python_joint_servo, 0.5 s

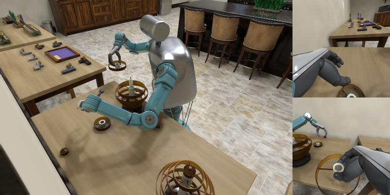R joints 64 51 -24 132 89 -79 49, 440 -122 943, -27 51 -82, 88 47 0, 28, tips 15 24 124, 21 68 125, 4 67 125. L joints 58 53 -13 89 90 -84 7, 579 322 883, -18 -50 -84, -94 33 0, 47, tips 15 -16 125, 21 -78 125, 4 -77 125. Torso joints 141. Base. Camera 334 1095 1542, -8 -79 -61, -100 10 1
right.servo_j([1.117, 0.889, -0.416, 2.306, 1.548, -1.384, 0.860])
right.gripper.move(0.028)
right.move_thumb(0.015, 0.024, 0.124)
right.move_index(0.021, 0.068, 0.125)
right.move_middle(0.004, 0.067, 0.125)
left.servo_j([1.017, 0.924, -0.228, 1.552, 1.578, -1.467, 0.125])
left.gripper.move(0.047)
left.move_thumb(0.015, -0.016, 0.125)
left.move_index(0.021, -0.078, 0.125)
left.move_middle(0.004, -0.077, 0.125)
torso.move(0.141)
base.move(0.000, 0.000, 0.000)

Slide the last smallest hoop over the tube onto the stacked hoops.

right.servo_j([1.411, 0.587, -0.594, 2.204, 1.595, -1.496, 0.916])
right.gripper.move(0.014)
right.move_thumb(0.016, 0.042, 0.119)
right.move_index(0.021, 0.056, 0.122)
right.move_middle(0.004, 0.060, 0.123)
left.servo_j([1.133, 0.866, -0.293, 1.301, 1.669, -1.672, -0.262])
left.gripper.move(0.031)
left.move_thumb(0.015, -0.028, 0.123)
left.move_index(0.021, -0.070, 0.125)
left.move_middle(0.004, -0.072, 0.125)
